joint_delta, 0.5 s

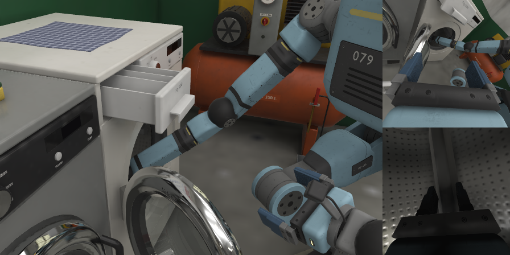R joints 31 21 -14 27 1 -6 -107, 719 -577 287, 76 -26 -59, -61 -58 -53, 40. L joints 18 34 -30 119 -83 48 -24, 488 100 723, 17 -98 -14, -88 -21 43, 94. Torso joints 23. Camera 872 441 1112, -43 -77 -47, -88 46 4

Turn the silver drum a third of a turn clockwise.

R504524395537632616610491
